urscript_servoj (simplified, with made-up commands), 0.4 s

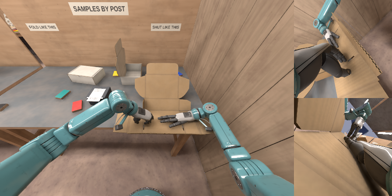R joints 35 21 -10 73 86 -89 -86, 496 -159 726, 1 44 -90, 0 90 44, 30, tips 56 104 74, 26 144 97, 5 154 102. L joints 57 23 -56 107 53 -77 -24, 476 24 799, 20 12 -97, -10 99 10, 32, tips 15 -21 125, 21 -62 123, 4 -73 125. Torso joints 217. Base. Head 0 45. Camera 187 -1 1274, 71 0 -71, 0 -100 0
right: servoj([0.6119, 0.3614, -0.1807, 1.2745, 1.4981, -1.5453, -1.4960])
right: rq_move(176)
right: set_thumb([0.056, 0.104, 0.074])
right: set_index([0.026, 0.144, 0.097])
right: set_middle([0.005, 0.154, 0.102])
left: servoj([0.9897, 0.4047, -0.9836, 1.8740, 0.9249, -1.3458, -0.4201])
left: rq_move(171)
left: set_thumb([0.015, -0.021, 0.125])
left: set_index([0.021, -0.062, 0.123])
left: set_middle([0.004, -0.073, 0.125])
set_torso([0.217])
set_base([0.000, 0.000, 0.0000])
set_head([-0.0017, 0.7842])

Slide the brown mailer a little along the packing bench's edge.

right: servoj([0.6136, 0.3631, -0.1972, 1.2825, 1.4690, -1.5372, -1.4802])
right: rq_move(186)
right: set_thumb([0.056, 0.104, 0.075])
right: set_index([0.027, 0.141, 0.100])
right: set_middle([0.004, 0.148, 0.107])
left: servoj([0.9883, 0.4052, -0.9907, 1.8646, 0.9190, -1.3509, -0.4222])
left: rq_move(161)
left: set_thumb([0.015, -0.020, 0.125])
left: set_index([0.021, -0.070, 0.125])
set_base([0.001, 0.009, 0.0020])
